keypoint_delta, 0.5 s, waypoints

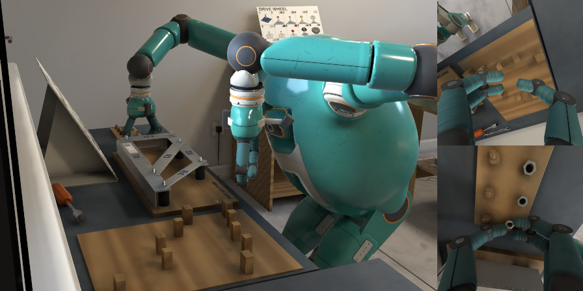R -227 500 1597, -1 100 0, 78 0 62, 6, tips 0 -13 130, 12 12 131, -12 9 131. L 51 367 947, 0 100 1, -15 1 -99, 19, tips 0 19 129, 12 -18 131, -12 -17 130. Base. Camera 504, 0 30 95, 100 -1 0

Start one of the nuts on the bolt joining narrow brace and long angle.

R500500500505501504495501497t500503498i500497499m500498499 L500500500500500505499500496t500500500i500500500m500499500 B500500500
